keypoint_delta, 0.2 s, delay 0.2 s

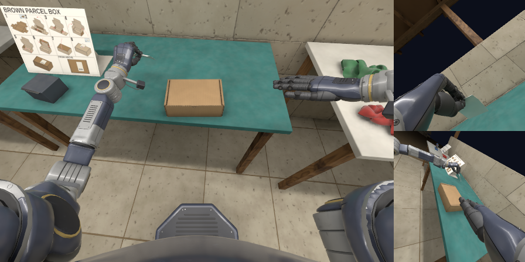R 302 366 300, -18 98 6, -70 -17 69, 30, tips 56 104 74, 27 144 97, 4 153 102, -18 144 97, -40 123 85. L -248 400 638, 16 50 85, -10 87 -49, 0, tips 15 -40 124, 21 -50 125, 4 -52 123, -12 -46 120, -28 -49 109. Base. Head 0 58. Camera 1367, 0 85 53, 100 0 0

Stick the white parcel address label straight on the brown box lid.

R499499499503502498497500504t500500501i500499501m500500500r500500501l500500500 L499500500500500499500500499t503486495i499504498m500504498r500500500l500500500 B522458504 E499500
